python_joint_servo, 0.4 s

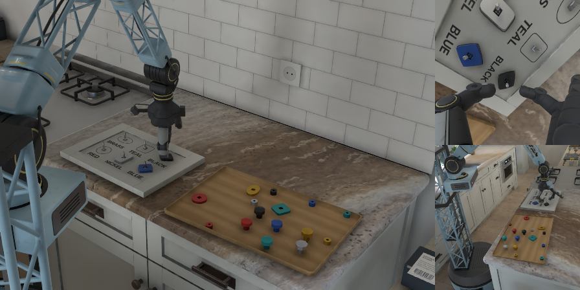R joints 4 49 -4 100 8 27 -28, 758 -78 970, 9 0 -100, 97 25 8, 44, tips 0 -34 158, 30 124 158, 0 33 160, -30 123 159. Torso joints 680. Camera -863 -718 1913, 85 25 -47, 29 -96 2
arm.servo_j([0.063, 0.849, -0.072, 1.748, 0.145, 0.465, -0.485])
arm.gripper.move(0.044)
arm.move_thumb(0.000, -0.034, 0.158)
arm.move_index(0.030, 0.124, 0.158)
arm.move_middle(0.000, 0.033, 0.160)
arm.move_ring(-0.030, 0.123, 0.159)
torso.move(0.680)

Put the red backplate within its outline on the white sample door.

arm.servo_j([0.119, 0.792, -0.067, 1.826, 0.146, 0.451, -0.512])
arm.gripper.move(0.045)
arm.move_thumb(0.000, -0.035, 0.158)
arm.move_index(0.030, 0.125, 0.157)
arm.move_ring(-0.030, 0.125, 0.157)
